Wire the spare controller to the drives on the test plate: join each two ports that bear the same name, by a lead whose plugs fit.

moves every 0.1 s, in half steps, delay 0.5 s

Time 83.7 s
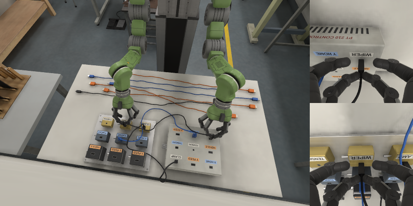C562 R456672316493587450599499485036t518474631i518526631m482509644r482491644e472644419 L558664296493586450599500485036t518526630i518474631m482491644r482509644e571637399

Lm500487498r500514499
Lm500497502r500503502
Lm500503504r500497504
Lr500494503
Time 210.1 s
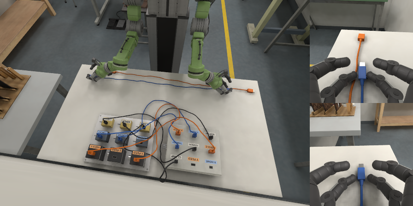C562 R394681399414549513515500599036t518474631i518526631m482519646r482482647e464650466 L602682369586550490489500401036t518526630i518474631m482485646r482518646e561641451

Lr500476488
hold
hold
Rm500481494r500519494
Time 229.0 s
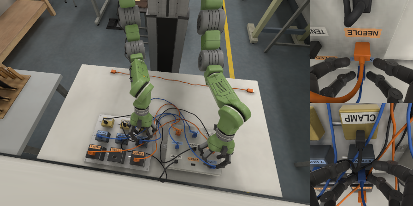C562 R478669294492587451599501485035t518474631i518526631m482518646r482483646e471635399 L554665266490586451599502484036t518526630i518474631m482482646r482518647e559629373

hold
hold
hold
Lm500519494r500481494
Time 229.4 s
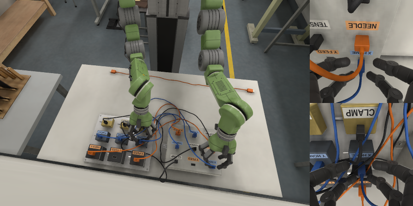C562 R478666293492587451599501485036t518474631i518526631m482518646r482483646e471634398 L554662266492587451599501485036t518526630i518474631m482482646r482518647e559627372

hold
hold
Lm500516494r500485493
Lm500519492r500481490
hold
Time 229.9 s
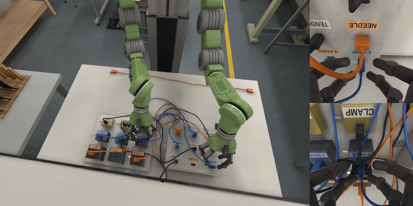C562 R478666293492587451599501485036t518474631i518526631m482518646r482483646e471634398 L554662266492587451599501485036t518526630i518474631m482486645r482514646e559627372

hold
hold
hold
Rm500481494r500518494
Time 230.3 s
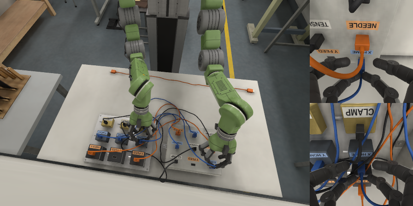C562 R478666293492587451599501485036t518474631i518526631m482518646r482483646e471634398 L554662266492587451599501485036t518526630i518474631m482492644r482508645e559627372

hold
hold
Rm500484493r500516493
Rm500481492r500520491
hold
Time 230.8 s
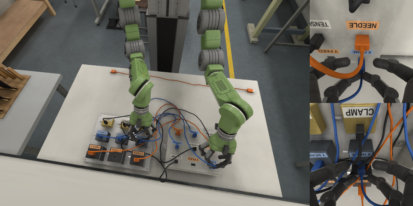C562 R478666293492587451599501485036t518474631i518526631m482518646r482483646e471634398 L554661266492587451599501485036t518526630i518474631m482492644r482508645e559627372

hold
Rm500481491
hold
hold
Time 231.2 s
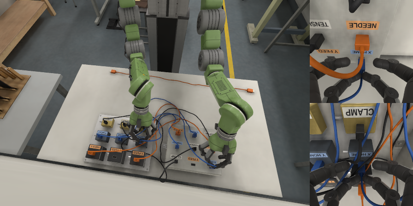C562 R478666293492587451599501485036t518474631i518526631m482509644r482491645e471634398 L554661266492587451599501485036t518526630i518474631m482492644r482508645e559627372

R498510502 L500510502
R499518504 L500520502
R499526504 L499528504500498500500
R498534502502498498500 L497534505
R498540502 L498540502
R498546502506500499500 L498546500
L500542500
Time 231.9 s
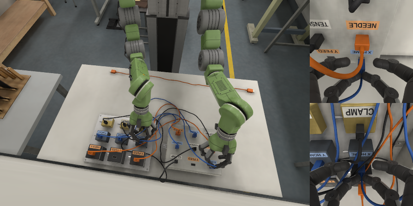C562 R478666293492586450599501485036t518474631i518526631m482509645r482491645e471634398 L554662266492586450599500485036t518526630i518474631m482492644r482508644e559627372

L500536502
R500528502 L500528502
R500516502 L500516502
R500506502 L500506502
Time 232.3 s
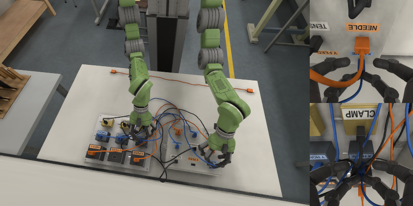C562 R478668294493585448599500486036t518474631i518526631m482509644r482492645e470635399 L554663266492585448599500485036t518526630i518474631m482493644r482509644e559629373

R498498502 L500498502
R498498502 L500498502
L500498502
hold
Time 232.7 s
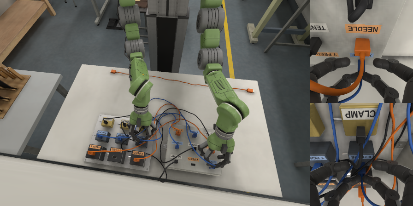C562 R478668294493585448599500486036t518474631i518526631m482509644r482492645e470635399 L554664266492585448599500485036t518526630i518474631m482493644r482508644e559629373

hold
Lm500499499r500501498
Lm500488498r500512498
R500500502 Lr500512497
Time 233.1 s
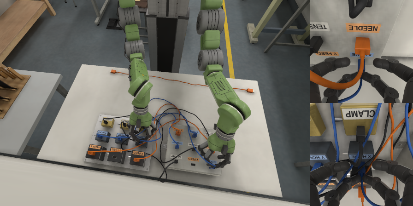C562 R478667294493586450599500486036t518474631i518526631m482509645r482492645e470635398 L554663266492586450599501485036t518526630i518474631m482492644r482508644e559628373

Lm500488498r500514499
Lm500492502r500508503
Lm500496504r500502504
Lm500500504
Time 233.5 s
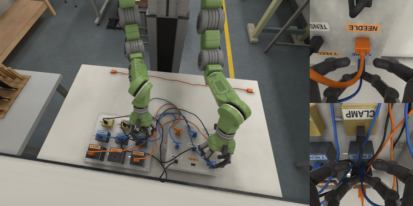C562 R478667294493587450599500486036t518474631i518526631m482509645r482492645e470634398 L554663266492586450599501485036t518526630i518474631m482489643r482511643e559628373

Lr500498502
Lr500498501
R498500502
hold
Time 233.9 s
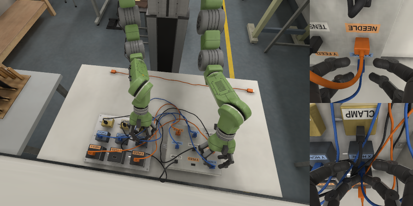C562 R478667294493587450599500486036t518474631i518526631m482509645r482491645e470634398 L554663266492586450599501486036t518526630i518474631m482478643r482524644e559628373

hold
Rm500500498r500500498
Rm500512498r500488498
Rm500512497
Rm500513498r500487498
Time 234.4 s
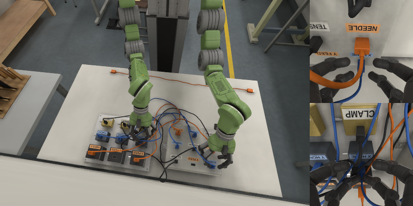C562 R478667294493587450599500486036t518474631i518526631m482509645r482491645e470634398 L554663266492586450599501486036t518526631i518474631m482479646r482521646e559628373

Rm500508502r500491502
Rm500503504r500496503
Rm500499504r500500504
hold
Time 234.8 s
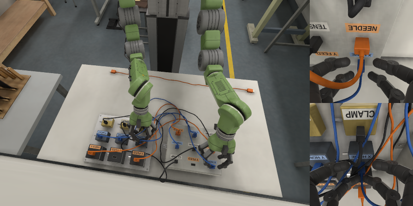C562 R478667294493587451599500486036t518474631i518526631m482511643r482489644e470634398 L554663266492586450599501486036t518526631i518474631m482479646r482521646e559628373

hold
hold
R499480513 L501480514
R498462525 L504462526502502498500
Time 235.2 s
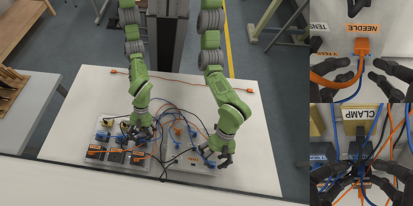C562 R478667294493587451599500486036t518474631i518526631m482524645r482477645e470634398 L554663266492586450599501486036t518526630i518474631m482479646r482521646e559628373

R490444539505494505500 L510444537506508490500
R482432549512490509500 L516438544511514483500
R469432554520484514500 L523438546514518478500
R467450546521484512500 L521456540514518480500
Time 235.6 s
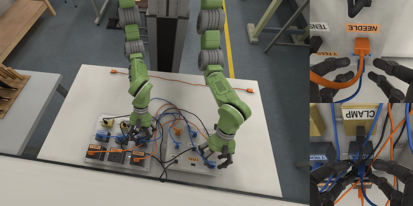C562 R478667294493587451599500486036t518474631i518526631m482522646r482479647e470634398 L554663266492586450599501486036t518526630i518474631m482479646r482521646e559628373

R481476525512492508500 L511478520
R494494508
hold
hold
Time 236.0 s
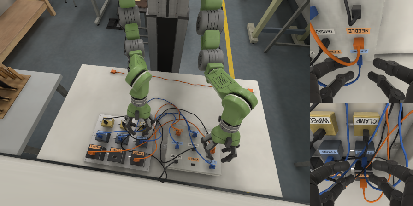C562 R476656301492588453599504490036t518474631i518526631m482521646r482479647e470633400 L556653273495588454598495480036t518526630i518474631m482479646r482521646e559628373

hold
R484488518507494505500 L508488519505506493500
R469480534512490509500 L517480531509512486500
R462476539515488511500 L521478536511514483500
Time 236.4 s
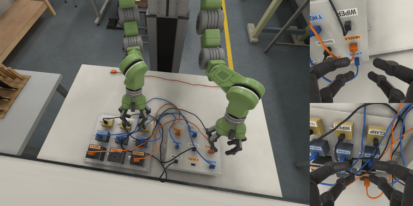C562 R472650307489591461599510497036t518474631i518526631m482521646r482479647e469630399 L559648278499591459595488472036t518526630i518474631m482479646r482521646e559626372

R460476540517488511500 L521480538512514483500
R448480549522484514500 L529486547514518478500
R439488557526480517500 L539494553517522476500
R434494562527480519500 L544504558519522473500
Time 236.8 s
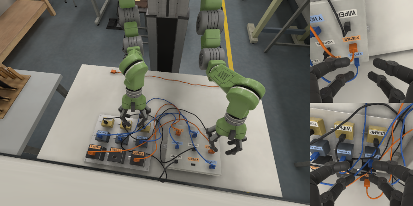C562 R470649309488592464599513500036t518474631i518526631m482521646r482479647e468628400 L561647280501592461594486469036t518526630i518474631m482479646r482521646e559625372

R433500565527480519500 L544508558519522473500
R433506565527478519500 L540514559519524473500
R434510562527478519500 L540516557519524473500
R436514562529480518500 L538518557519522473500
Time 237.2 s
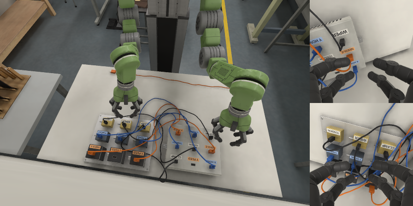C562 R462645317484595473597520511036t518474631i518526631m482521646r482479647e466624401 L566643287509594468588477458036t518526630i518474631m482479646r482521646e560625374

R440516563529480518500 L536518558519522473500
R440516563527478520500 L534520558519522473500
R443518564527478520500 L532520558518522471500
R445518566527480519500e496514536 L530518559518522471500
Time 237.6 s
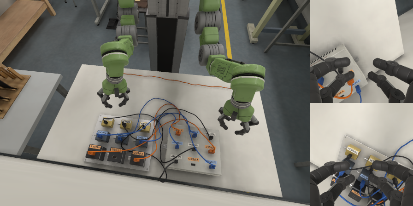C562 R446645332473596489590529533036t518474631i518526631m482521646r482479647e461618410 L576646301524595478572468438036t518526630i518474631m482479646r482521646e560627382

R448518567527480519500e496526538 L530516559517522474500
R450518569527478519500e499532541 L528516561517522476500
R452518570527478519500e500532547 L527516564519522473500
R457518573527480519500e501534549 L525514564519522473500e497514531
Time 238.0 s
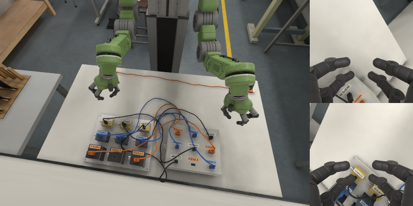C562 R432649345461592502579532553036t518474631i518526631m482521646r482479647e460617418 L585650313539591485553465423036t518526630i518474631m482479646r482521646e559632391

R462516574527480519500 L523514565517522474500e497528566
R464516574527480519500 L523514565517524474500
R466518575525480519500 L523516565517522474500
R468518577525478519500 L521516565517522474500
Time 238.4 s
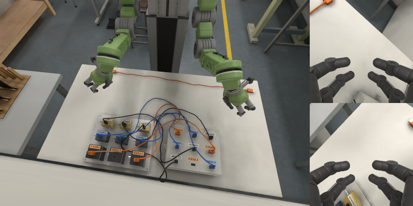C562 R421652360448585512565530570036t518474631i518526631m482521646r482479647e459623427 L591653326554584488532466412036t518526630i518474631m482479646r482521646e558638404

R471520578527478519500 L519518565519522473500
R473524578527480519500 L519522563519522473500
R475528578527480519500 L518526562517522474500
R477534579525480519500 L519530563517522474500
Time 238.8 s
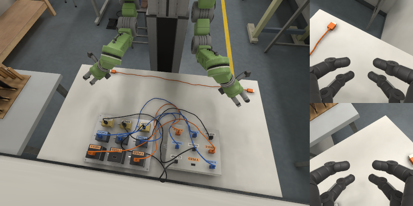C562 R412656376435574518549522584036t518474631i518526631m482521646r482479647e460629441 L597656339567573488510474404036t518526630i518474631m482479646r482521646e558644419

R479542581522482517500 L521536563515520474500
R483546571515490511500 L520542559510514481500
R486544556 L518544553506508490500
R492538539 L515540538
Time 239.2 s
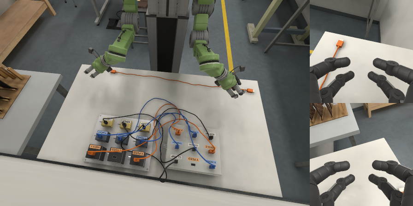C562 R405660392423561519532511594036t518474631i518526631m482521646r482479647e462633458 L601660353577561484490487401036t518526630i518474631m482479646r482521646e559648438

R495530524500500500500 L509532523
R498520511 L505520511
R499510506 L503510505
R498504502
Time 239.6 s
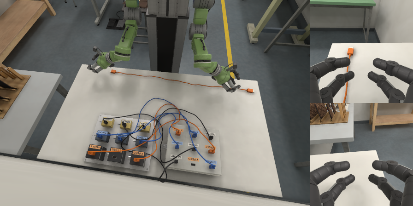C562 R401667406415550518521501598036t518474631i518526631m482521646r482479647e464635471 L605667364583551479476498403036t518526630i518474631m482479646r482521646e561649453

hold
L500500500
hold
hold
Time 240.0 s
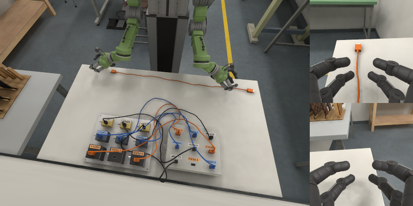C562 R400674412415550518521500598036t518474631i518526631m482521646r482479647e465635477 L607674370584550478475500403036t518526630i518474631m482479646r482521646e561649460

hold
R502500500 L500500500
L500502498
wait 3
R500500500 B500504500
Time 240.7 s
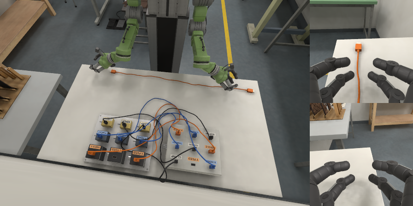C562 R400675413415550518521500598036t518474631i518526631m482521646r482479647e465636477 L607674370584550478475500403036t518526630i518474631m482479646r482521646e561649460

B500515500
B500531500
B500543500
B500548500
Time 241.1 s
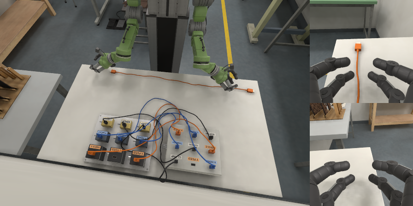C562 R400675412415550518521500598036t518474631i518526631m482521646r482479647e465636477 L607675370584550478475500403036t518526630i518474631m482479646r482521646e561649460

L510504500 B500546500
B500537500
B500521500
hold
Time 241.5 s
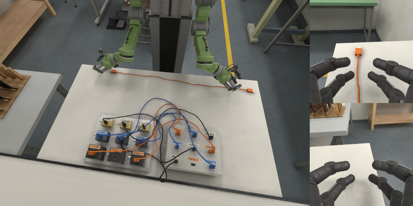C562 R407676411416551518521500598036t518474631i518526631m482521646r482479647e471636476 L614674369584549478475500403036t518526630i518474631m482479646r482521646e567649459

hold
hold
hold
hold
